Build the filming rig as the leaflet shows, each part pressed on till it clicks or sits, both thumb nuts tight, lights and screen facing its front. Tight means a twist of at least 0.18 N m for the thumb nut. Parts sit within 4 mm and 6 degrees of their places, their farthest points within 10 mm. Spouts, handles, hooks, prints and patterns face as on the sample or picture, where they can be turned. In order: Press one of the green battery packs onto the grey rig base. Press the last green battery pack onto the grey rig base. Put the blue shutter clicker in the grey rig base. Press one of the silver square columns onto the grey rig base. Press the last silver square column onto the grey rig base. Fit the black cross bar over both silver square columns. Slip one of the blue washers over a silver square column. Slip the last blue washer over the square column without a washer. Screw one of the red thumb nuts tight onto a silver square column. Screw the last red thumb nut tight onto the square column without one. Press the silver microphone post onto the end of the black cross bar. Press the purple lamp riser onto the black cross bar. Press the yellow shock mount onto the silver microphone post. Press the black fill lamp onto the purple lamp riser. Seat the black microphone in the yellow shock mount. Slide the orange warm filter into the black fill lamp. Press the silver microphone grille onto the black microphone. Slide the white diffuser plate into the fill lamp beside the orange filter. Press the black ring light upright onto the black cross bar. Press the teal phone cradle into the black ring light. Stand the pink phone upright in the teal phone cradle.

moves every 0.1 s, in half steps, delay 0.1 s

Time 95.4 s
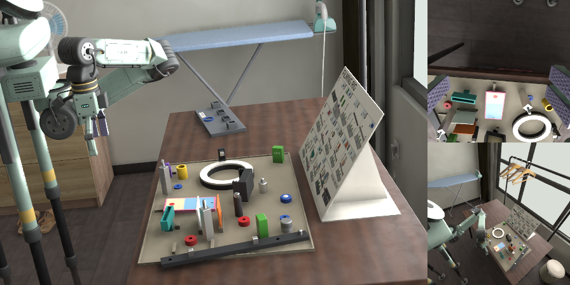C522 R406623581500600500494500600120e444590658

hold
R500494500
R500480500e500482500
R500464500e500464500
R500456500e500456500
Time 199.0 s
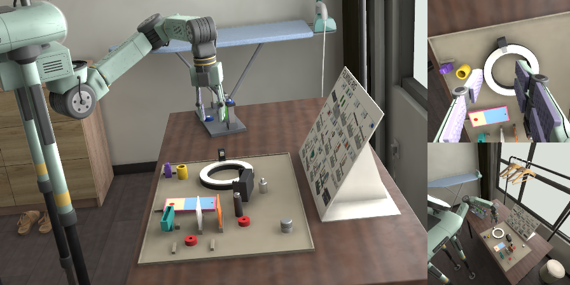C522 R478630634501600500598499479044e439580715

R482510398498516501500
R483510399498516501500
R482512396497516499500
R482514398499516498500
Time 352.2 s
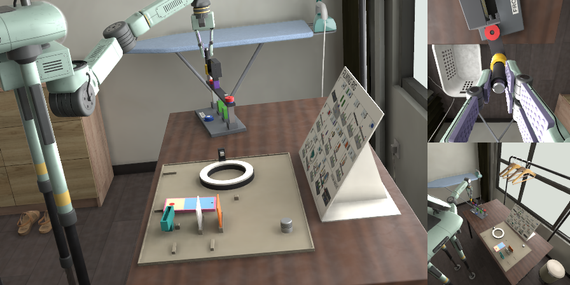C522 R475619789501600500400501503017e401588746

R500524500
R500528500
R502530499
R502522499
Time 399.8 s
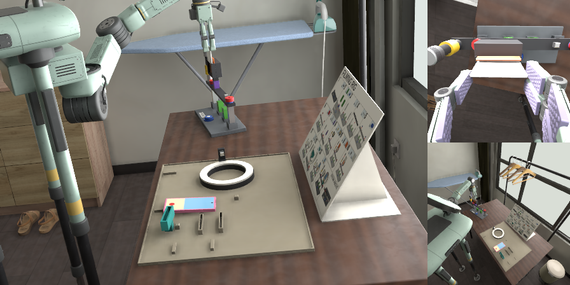C522 R476606762500600500523500403071e399581731

R500530500
R500532500
R500532500
R500528500
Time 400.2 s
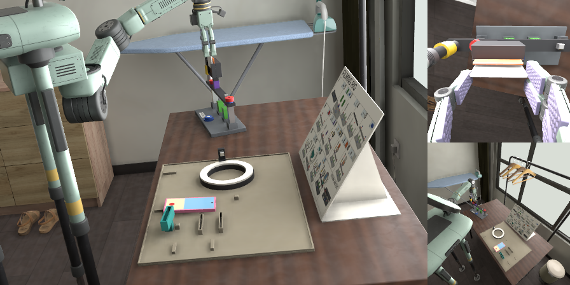C522 R476611761500600500523500403071e398583733

R500524500
R500520500
R500512500
hold
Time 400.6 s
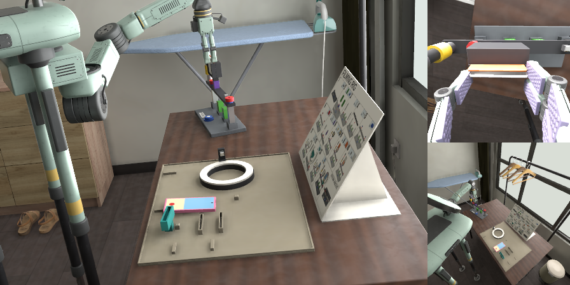C522 R477617761500600500523500403071e396586734

hold
hold
R502502499
R502500499500500500511
hold
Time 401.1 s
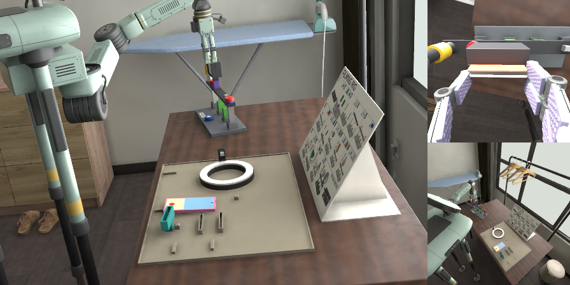C522 R476617761500600500523500403071e396586734

hold
hold
R500496500
R500484500
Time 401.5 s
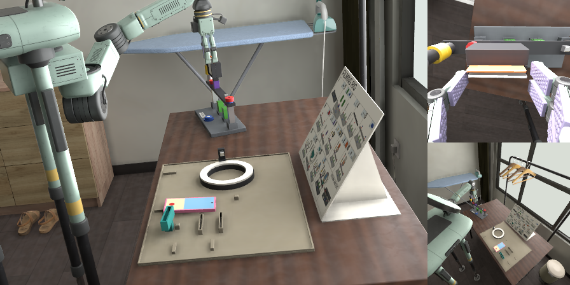C522 R477617761500600500523500403082e396586734

R500470500
R500464500
R500468500
R502482499
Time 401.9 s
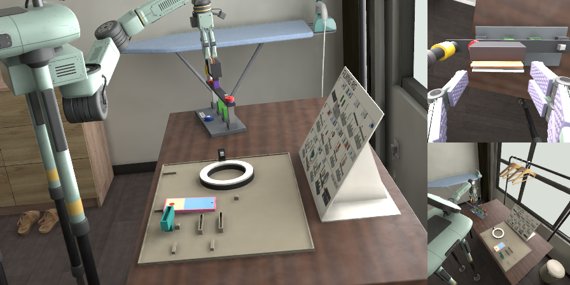C522 R477611761500600500523500403082e397583733

hold
R500500500
hold
B499500500
B490499500
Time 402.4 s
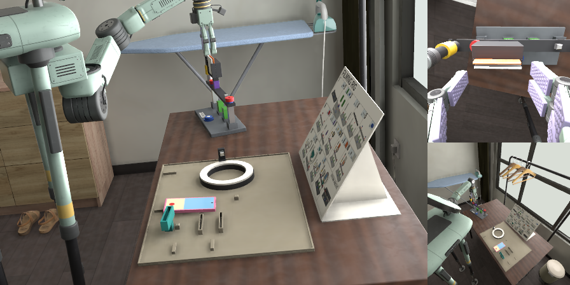C522 R477609761500600500523500403082e398582732

B476498500
B461496500
B453495500
B453495500
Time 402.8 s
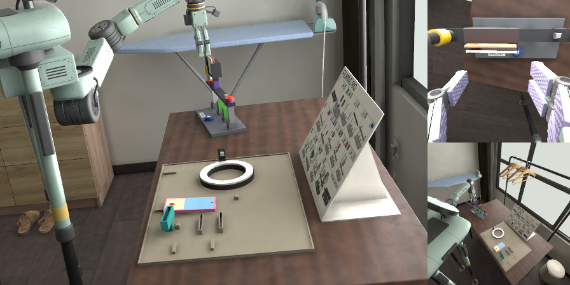C522 R469609756500600500523500403082e391582727

B462496500
B478498500
hold
hold
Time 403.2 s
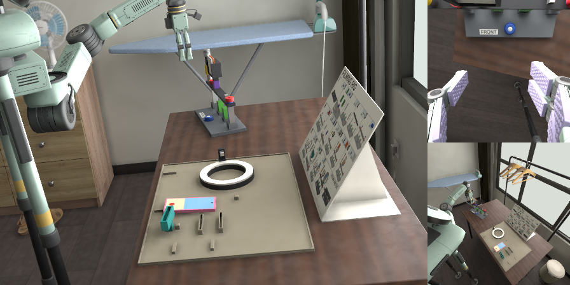C522 R455608747501600500523500403082e376582718

hold
hold
hold
hold
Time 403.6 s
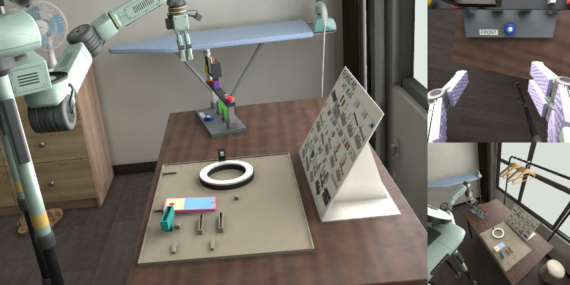C522 R455609747500600500523500403082e377582718

R502494489499506503460
R505490474500512504460
R512494453499520509460
R516502436498528511460e518484491
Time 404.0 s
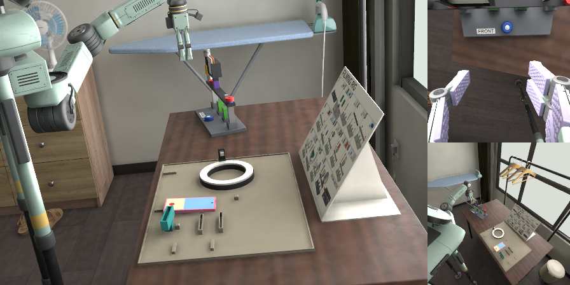C522 R456608745499600500518500402074e378581718

R517508427499532513500e518476487
R518512423499536515500e523482487
R519516422501536515500
R519518422501536515500
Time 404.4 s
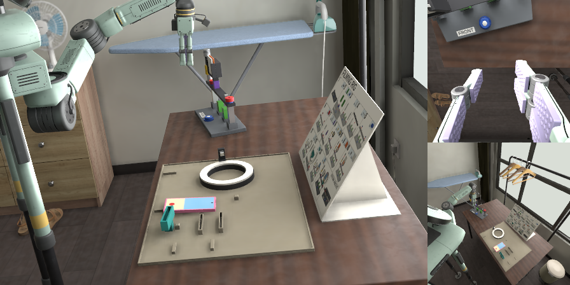C522 R459609729489599501494500400040e382578715

R518520423501534515500
R518520423503534514500e537490484
R519522422505536513500e537484479
R519522422506536515500e541488478
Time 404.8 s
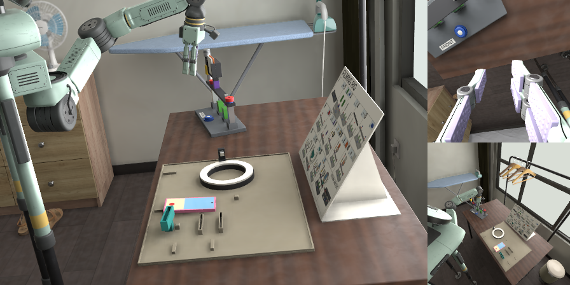C522 R464614712479597507468500405034e389577713

R520522424505534513500e545492478
R519526422507534512500e546494476
R519526422509536512500e548494473
R519526422509536512500e551498472
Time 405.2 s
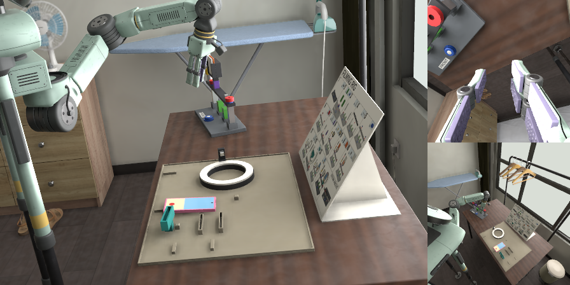C522 R468619695472594519444500417034e399574708

R520526424508536510500e552500469
R521530426510534509500e552502467
R520530424510534509500e554502462
R519532422512536508500
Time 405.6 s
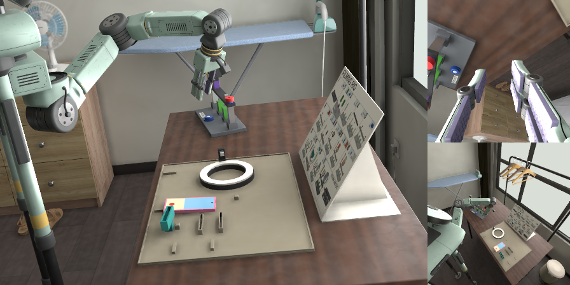C522 R472625678472590534423501436034e410574701

R520534424514536508500
R521536421511536506500
R522540423513534506500
R520544424512534504500
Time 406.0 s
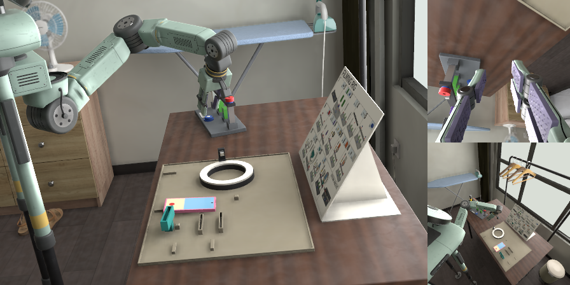C522 R477632661478584549409500459034e423576691

R519550426512534504500
R517554432511532502500
R513548455509522501500
R506538476503510501500
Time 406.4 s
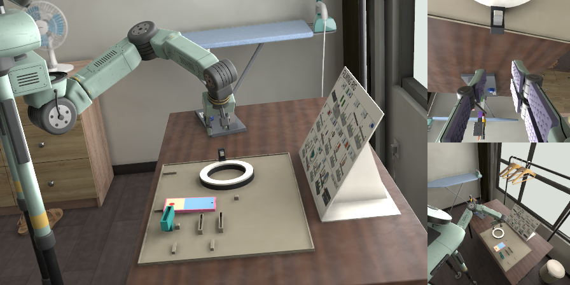C522 R481643645489578562401500483034e435580679

R503522492500504500500
hold
hold
hold
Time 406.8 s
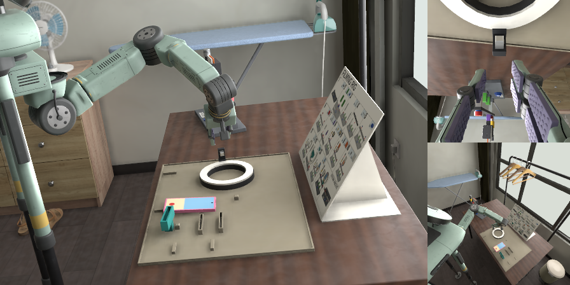C522 R482649642492576564401500488034e438583676

R498510501
R497524499497500499500e499496498
R498542501e501492491
R500550500
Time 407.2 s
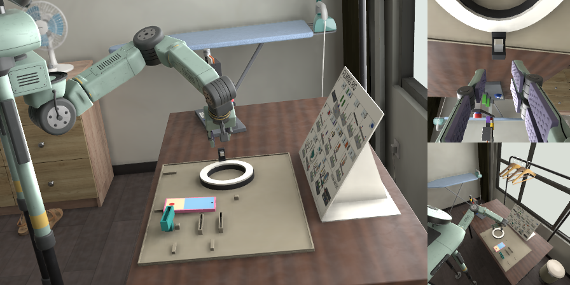C522 R482651642493577564401500488034e438583676

R500544500
R500532500
R500514500
hold
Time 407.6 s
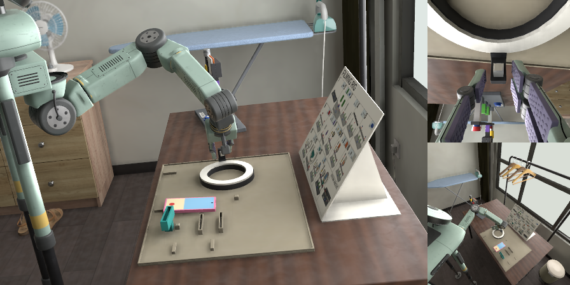C522 R482660642493577563401500488034e439585675

R500500500
R500500500500500500475
hold
hold
hold
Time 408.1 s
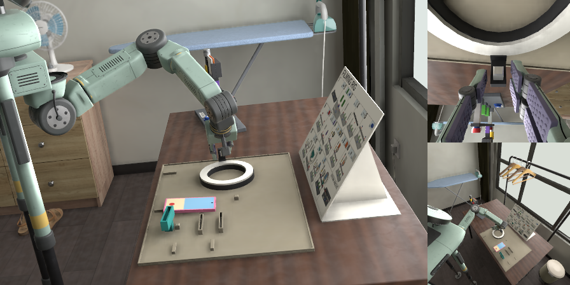C522 R482661642493577563401500488029e439585675

hold
hold
hold
hold
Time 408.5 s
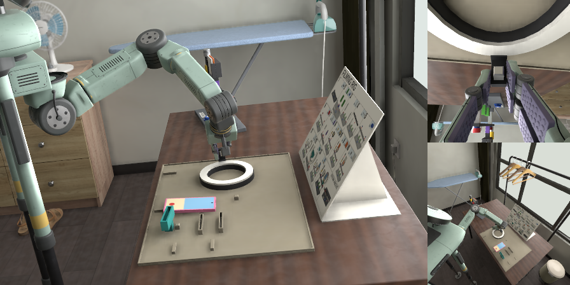C522 R482661642493577563401500488019e439585675

hold
hold
hold
hold
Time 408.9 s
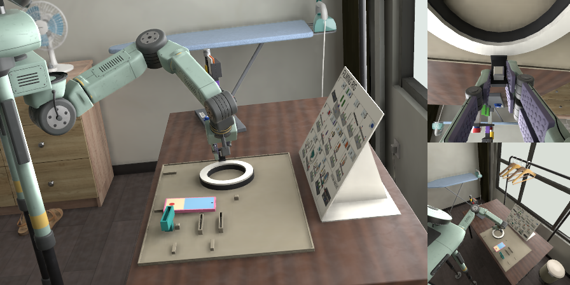C522 R482661642493577563401500488019e439585675

R499484503498498501500
R498466507496494500500
R493456520489486498500
R489456534481480496500
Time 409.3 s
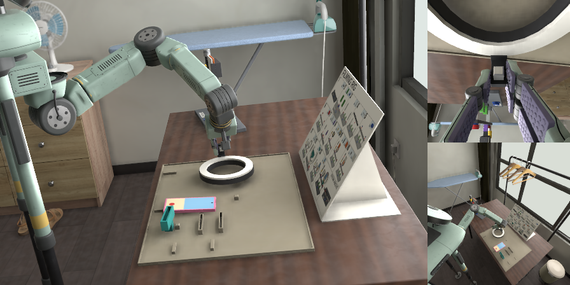C522 R482656643491579561401500485019e438583676

R489462543476474494500
R487470544474472493500
R487474544474472493500
R489476543475472490500
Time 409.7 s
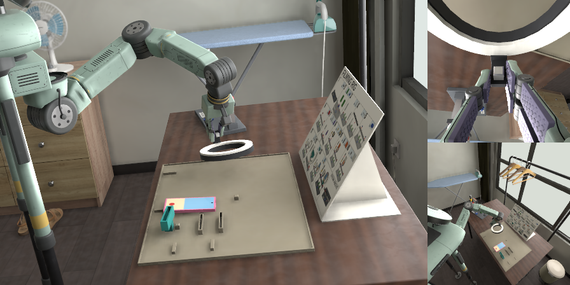C522 R479649652485589544406500466019e428580688

R489478545477472490500
R489480545476472488500
R489482545478472487500
R489484545478472487500
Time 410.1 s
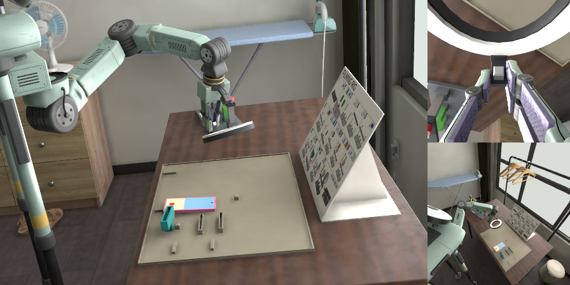C522 R476644662486596523415500447019e415579700

R491486544479472484500
R491486544480472482500
R491486544480472482500
R491486544480474482500
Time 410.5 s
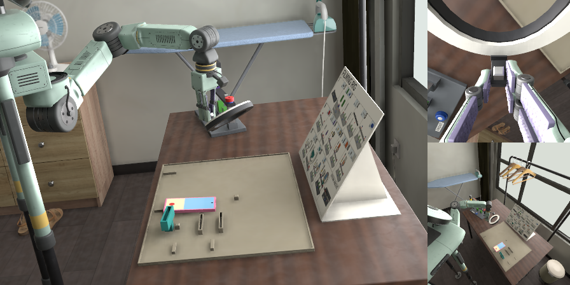C522 R474641672495600506429500430019e400581710

R492486546482472481500
R493488548483472479500
R493488548485472478500
R494488547487472477500
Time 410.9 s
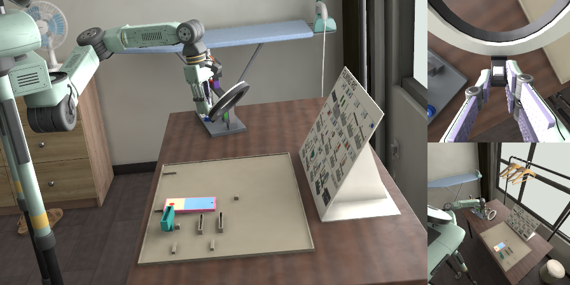C522 R473638682510599493445500416019e384585718

R494490545487472477500
R494490545489474476500
R494490547491474476500
R496490546492472473500
